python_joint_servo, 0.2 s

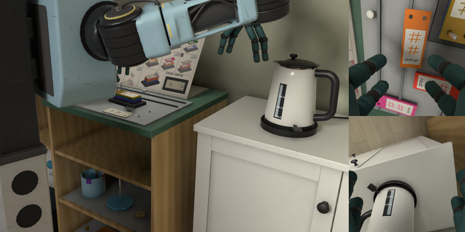R joints 111 36 -95 86 -74 98 141, 507 -160 261, 0 0 -100, 0 100 0, 112, tips 19 -66 131, 19 66 131, -19 66 131, -19 -66 131. L joints 106 83 -115 114 -101 75 -126, 445 392 93, 18 7 -98, -91 -36 -20, 47, tips 19 32 131, 19 -31 131, -19 -31 131, -19 31 131. Torso joints 662. Base. Camera -339 -850 463, 62 71 -35, 76 -65 2
right.servo_j([1.929, 0.633, -1.659, 1.508, -1.291, 1.713, 2.454])
right.gripper.move(0.112)
right.move_thumb(0.019, -0.066, 0.131)
right.move_index(0.019, 0.066, 0.131)
right.move_middle(-0.019, 0.066, 0.131)
right.move_ring(-0.019, -0.066, 0.131)
left.servo_j([1.857, 1.449, -2.001, 1.991, -1.763, 1.304, -2.192])
left.gripper.move(0.047)
left.move_thumb(0.019, 0.032, 0.131)
left.move_index(0.019, -0.031, 0.131)
left.move_middle(-0.019, -0.031, 0.131)
left.move_ring(-0.019, 0.031, 0.131)
torso.move(0.662)
base.move(0.000, 0.000, 0.000)

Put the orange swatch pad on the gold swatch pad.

right.servo_j([1.927, 0.633, -1.657, 1.508, -1.292, 1.714, 2.454])
left.servo_j([1.840, 1.435, -2.072, 1.972, -1.800, 1.217, -2.273])
left.move_middle(-0.019, -0.032, 0.131)
